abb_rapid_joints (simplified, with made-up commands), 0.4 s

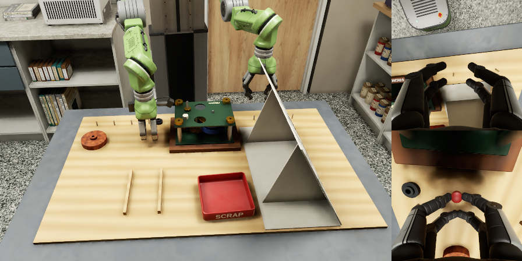R joints -4 -4 73 16 33 -104 37, 544 -163 23, 0 0 -100, 100 -1 0, 16, tips 18 -16 146, 18 16 146, -18 6 142, -18 -4 142. L joints 5 -29 82 52 48 -132 -60, 457 234 94, 0 0 -100, 23 97 0, 40, tips 19 28 146, 18 -28 147, -18 -28 146, -18 28 147. Torso joints 798. Base. Camera 1405 -113 698, -78 10 -61, 14 99 -2
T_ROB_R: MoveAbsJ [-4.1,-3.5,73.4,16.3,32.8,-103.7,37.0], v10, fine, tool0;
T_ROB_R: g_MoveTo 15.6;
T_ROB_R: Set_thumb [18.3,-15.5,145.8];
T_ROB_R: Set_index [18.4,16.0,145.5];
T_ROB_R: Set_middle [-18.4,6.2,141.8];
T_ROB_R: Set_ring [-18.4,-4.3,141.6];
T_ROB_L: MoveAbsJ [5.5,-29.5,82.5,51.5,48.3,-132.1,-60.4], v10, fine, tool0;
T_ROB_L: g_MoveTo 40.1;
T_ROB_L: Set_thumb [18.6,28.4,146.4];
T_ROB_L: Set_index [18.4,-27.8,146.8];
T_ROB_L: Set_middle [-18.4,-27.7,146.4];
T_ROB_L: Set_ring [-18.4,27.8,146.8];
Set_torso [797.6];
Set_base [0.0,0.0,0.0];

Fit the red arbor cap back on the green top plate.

T_ROB_R: MoveAbsJ [-4.2,-4.3,76.1,16.1,33.8,-106.0,38.2], v40, fine, tool0;
T_ROB_R: g_MoveTo 1.2;
T_ROB_R: Set_thumb [18.3,-5.4,141.8];
T_ROB_R: Set_index [18.4,1.5,140.0];
T_ROB_R: Set_middle [-18.4,2.6,140.3];
T_ROB_R: Set_ring [-18.4,-0.7,140.1];
T_ROB_L: Set_index [18.4,-28.1,146.4];
T_ROB_L: Set_middle [-18.4,-27.2,146.0];
T_ROB_L: Set_ring [-18.4,27.7,146.8];
Set_base [0.1,0.0,0.0];
